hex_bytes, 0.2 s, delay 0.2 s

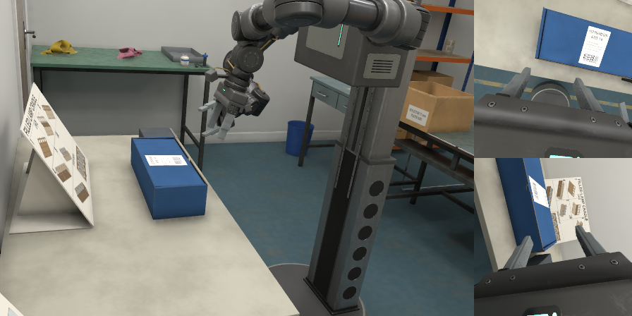R -57 470 1439, -67 20 -71, -21 -98 -8, 80. L -11 396 1159, -29 95 -11, -35 0 94, 79. Base. Camera 633, 4 38 92, 99 -11 0

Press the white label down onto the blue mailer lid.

done
